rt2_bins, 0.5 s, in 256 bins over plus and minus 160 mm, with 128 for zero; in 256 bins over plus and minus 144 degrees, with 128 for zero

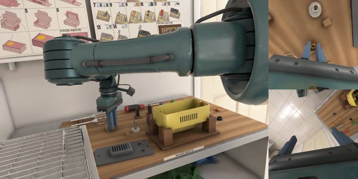R 416 -27 1236, 0 0 -100, 0 100 0, 110. L 354 564 913, 0 0 -100, -97 25 0, 15. Base. Camera -270 352 1213, 95 18 -25, 16 -98 -9

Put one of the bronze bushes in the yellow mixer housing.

0 128 128 128 128 128 128 0 127 128 142 128 128 127 255 128 128 128
